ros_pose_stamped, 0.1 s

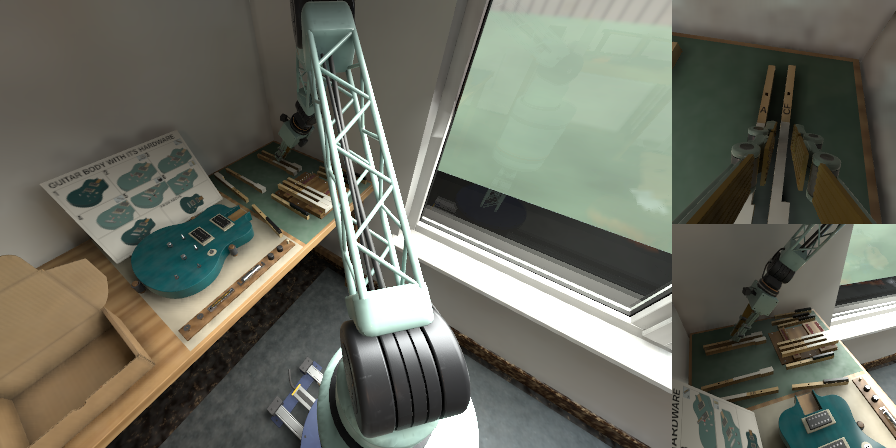R 914 -602 898, 61 -1 -79, -1 -100 0, 22. Base. Camera 28 145 1577, 42 -56 -72, -80 -60 0
pose: {position: {x: 0.9138, y: -0.6019, z: 0.8980}, orientation: {x: 0.946, y: -0.003, z: 0.323, w: 0.002}}
gripper: {position: 0.0217}
base: {forward: 0.0000, left: 0.0000, turn_left: 0.000}

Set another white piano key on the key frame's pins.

pose: {position: {x: 0.9139, y: -0.6019, z: 0.8948}, orientation: {x: 0.946, y: -0.003, z: 0.323, w: 0.003}}
